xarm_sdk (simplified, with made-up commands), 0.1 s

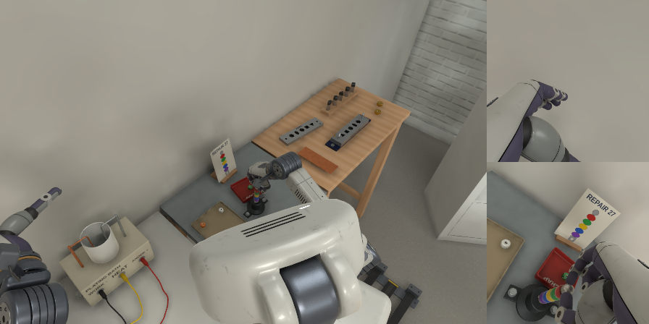R 408 -562 114, 0 0 -100, 95 -31 0, 3, tips 17 33 106, 19 59 108, 7 44 63, -10 42 56, -22 42 51. L 555 24 621, 51 -86 -3, -85 -50 -16, 96, tips 15 12 123, 21 -106 124, 4 -106 125, -13 -107 122, -28 -104 102. Base. Camera 22 145 1098, 37 -58 -73, -85 -53 0
right.set_servo_cartesian([407.7, -561.6, 114.2, 179.8, -0.3, 72.2])
right.set_gripper_position(30)
right.move_thumb(17.5, 33.3, 106.0)
right.move_index(18.9, 59.0, 107.9)
right.move_middle(6.7, 44.3, 63.4)
right.move_ring(-10.3, 42.0, 56.2)
right.move_little(-21.9, 41.8, 51.2)
left.set_servo_cartesian([554.7, 24.1, 621.0, -101.6, -80.8, -138.0])
left.set_gripper_position(850)
left.move_thumb(15.0, 12.0, 123.1)
left.move_index(21.1, -105.7, 124.2)
left.move_middle(4.0, -106.2, 125.3)
left.move_ring(-12.6, -106.9, 121.5)
left.move_little(-28.2, -104.4, 102.2)
base.move(0.0, 0.0, 0.0)

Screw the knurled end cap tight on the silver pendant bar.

right.set_servo_cartesian([407.2, -560.8, 113.2, 179.8, -0.3, 43.7])
right.set_gripper_position(0)
right.move_thumb(18.0, 38.4, 103.4)
right.move_index(19.7, 52.4, 105.1)
right.move_middle(6.7, 44.3, 63.3)
right.move_ring(-10.6, 42.2, 56.0)
right.move_little(-21.2, 41.0, 52.0)
left.set_servo_cartesian([555.5, 24.0, 620.6, -101.7, -80.8, -137.8])
